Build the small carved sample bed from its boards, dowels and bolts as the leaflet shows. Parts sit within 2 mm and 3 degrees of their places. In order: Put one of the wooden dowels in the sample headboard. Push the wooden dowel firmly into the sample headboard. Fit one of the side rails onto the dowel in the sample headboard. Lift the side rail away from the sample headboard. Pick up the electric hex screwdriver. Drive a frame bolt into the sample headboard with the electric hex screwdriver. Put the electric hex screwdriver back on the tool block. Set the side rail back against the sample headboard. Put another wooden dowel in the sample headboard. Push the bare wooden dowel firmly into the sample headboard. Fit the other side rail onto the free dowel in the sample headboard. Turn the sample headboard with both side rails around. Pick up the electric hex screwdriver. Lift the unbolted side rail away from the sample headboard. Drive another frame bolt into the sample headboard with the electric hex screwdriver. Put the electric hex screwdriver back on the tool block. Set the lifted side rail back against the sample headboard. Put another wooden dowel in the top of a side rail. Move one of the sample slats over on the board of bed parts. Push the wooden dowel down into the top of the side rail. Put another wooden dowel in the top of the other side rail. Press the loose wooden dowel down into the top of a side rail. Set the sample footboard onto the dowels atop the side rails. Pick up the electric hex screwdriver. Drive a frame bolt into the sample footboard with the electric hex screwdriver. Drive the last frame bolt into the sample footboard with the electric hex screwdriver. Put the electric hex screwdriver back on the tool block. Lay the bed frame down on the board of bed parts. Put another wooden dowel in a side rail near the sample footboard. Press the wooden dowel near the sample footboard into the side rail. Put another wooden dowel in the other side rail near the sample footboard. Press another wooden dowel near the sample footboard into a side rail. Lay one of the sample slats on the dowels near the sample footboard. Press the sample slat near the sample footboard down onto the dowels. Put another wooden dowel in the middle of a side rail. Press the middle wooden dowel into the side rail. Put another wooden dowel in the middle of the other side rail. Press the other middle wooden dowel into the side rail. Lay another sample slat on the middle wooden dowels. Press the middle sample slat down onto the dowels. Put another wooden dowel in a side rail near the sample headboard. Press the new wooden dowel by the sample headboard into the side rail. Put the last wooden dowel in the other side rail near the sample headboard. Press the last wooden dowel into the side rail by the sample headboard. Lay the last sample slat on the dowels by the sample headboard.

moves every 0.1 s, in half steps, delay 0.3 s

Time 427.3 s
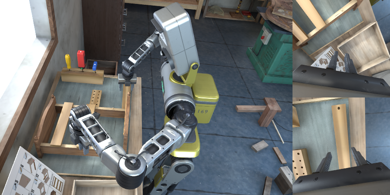C542 R497771569499598520600500506062e545682598 L458725411500600500570500429022e505671357

hold
R500502500
R499510498493500501500
R499520496484500500500
R501530494479498499500
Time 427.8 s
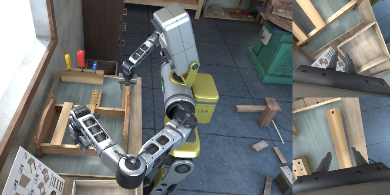C542 R497772570500598520600500501062e545681599 L458725411500600500570500429022e505671357

R499538493476498499500
R499538496482500499500
R499536498490500500500
R499526498496500501500
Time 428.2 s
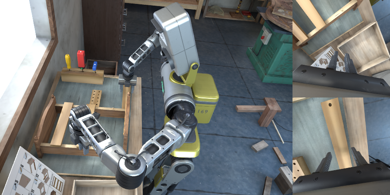C542 R497779568500600504600500501062e546681599 L458725411500600500570500429022e505671357

R499516498
hold
hold
R500500500
